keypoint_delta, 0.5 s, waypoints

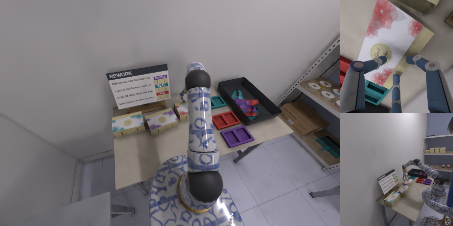R 138 682 652, 2 99 -10, -29 10 95, 50, tips 0 -33 147, 28 16 147, -29 16 147. Base. Camera 774, 0 78 62, 100 0 0

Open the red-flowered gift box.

R516511449498500504500499495t500500500i500500500m500500500 B500500500
